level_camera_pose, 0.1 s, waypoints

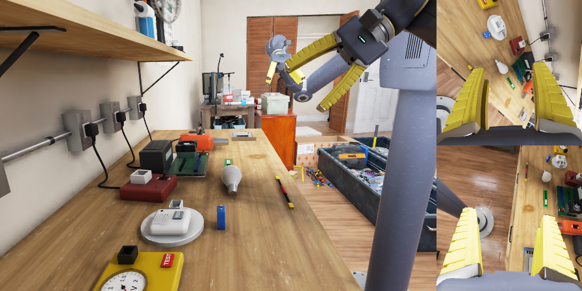R 278 49 1086, 1 65 -76, -100 -2 -3, 110. L 177 38 539, -76 64 6, -59 -73 34, 86. Camera 317, -1 28 96, 100 2 0
R569512521501565424400498497110 L544509385424564506441427534086

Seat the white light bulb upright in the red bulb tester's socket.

L534522393426568501436431465086
